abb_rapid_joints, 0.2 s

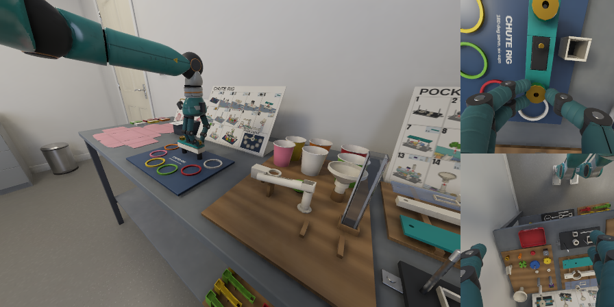R joints 99 104 -54 124 124 -106 -39, 285 -332 370, 0 0 -100, 0 100 0, 126, tips 0 -75 146, 12 74 147, -12 74 147. L joints 51 81 -47 77 -91 82 16, 459 529 88, 1 0 -100, 99 16 1, 17, tips 0 18 145, 12 -16 147, -12 -16 147. Torso joints 481. Base. Head 46 24. Camera 173 66 270, 64 66 -41, 72 -70 0
T_ROB_R: MoveAbsJ [98.9,103.5,-54.4,124.4,124.4,-106.5,-38.8], vmax, fine, tool0;
T_ROB_R: g_MoveTo 126.1;
T_ROB_R: Set_thumb [0.0,-74.9,145.6];
T_ROB_R: Set_index [11.5,73.7,146.7];
T_ROB_R: Set_middle [-11.5,73.7,146.7];
T_ROB_L: MoveAbsJ [50.9,81.3,-46.7,76.8,-91.2,81.9,16.2], vmax, fine, tool0;
T_ROB_L: g_MoveTo 16.8;
T_ROB_L: Set_thumb [0.0,18.1,145.3];
T_ROB_L: Set_index [11.5,-15.7,146.6];
T_ROB_L: Set_middle [-11.5,-16.0,146.5];
Set_torso [480.5];
Set_base [0.0,0.0,0.0];
Set_head [45.8,24.0];

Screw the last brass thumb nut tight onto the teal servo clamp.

T_ROB_R: Set_index [11.5,73.6,146.8];
T_ROB_R: Set_middle [-11.5,73.6,146.8];
T_ROB_L: MoveAbsJ [51.3,81.2,-46.9,76.7,-91.3,82.4,-11.2], vmax, fine, tool0;
T_ROB_L: g_MoveTo 2.2;
T_ROB_L: Set_thumb [0.0,8.3,141.7];
T_ROB_L: Set_index [11.5,-7.7,144.0];
T_ROB_L: Set_middle [-11.5,-7.3,143.7];
Set_base [-0.2,-0.1,0.0];
